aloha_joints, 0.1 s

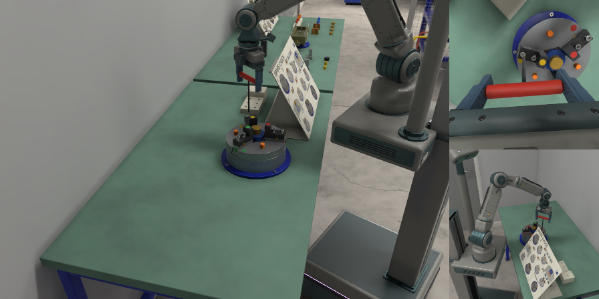R joints -74 30 -43 99 23 60 129, 434 336 1097, 0 0 -100, -96 28 0, 95. Torso joints 596. Base. Camera -357 1366 1679, 56 -62 -55, -76 -65 -4
[-1.291, 0.519, -0.754, 1.728, 0.402, 1.054, 2.250, 0.86, 0.596, 0.000, 0.000, 0.000]

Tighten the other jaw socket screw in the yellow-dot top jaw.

[-1.221, 0.484, -0.644, 1.727, 0.330, 1.040, 1.864, 0.77, 0.595, 0.000, 0.000, 0.000]
